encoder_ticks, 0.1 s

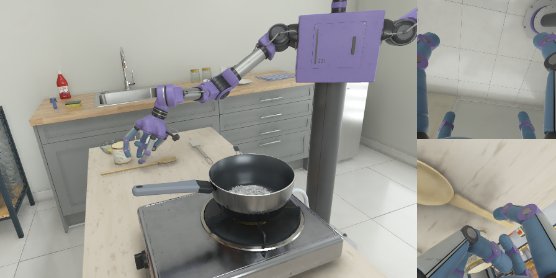R joints 24 48 72 52 -94 71, 622 -765 45, 28 -42 -87, 48 -72 50, 0, tips 0 34 122, 30 0 179, 0 48 179, -30 0 179. L joints 4 125 77 -101 126 -145, 432 662 481, 0 0 -100, 0 -100 0, 195, tips 0 110 179, 110 0 179, 0 -110 179, -110 0 179. Camera 1552 -206 531, -89 -26 -38, -26 97 -6
2318,2599,2865,2643,977,2857,0,0,34,122,30,0,179,0,48,179,-30,0,179,2095,3469,2927,896,3487,394,195,0,110,179,110,0,179,0,-110,179,-110,0,179

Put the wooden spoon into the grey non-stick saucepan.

2312,2589,2853,2627,999,2847,0,0,34,122,30,0,179,0,47,178,-30,0,179,2095,3469,2927,895,3487,394,195,0,110,179,110,0,179,0,-110,179,-110,0,179
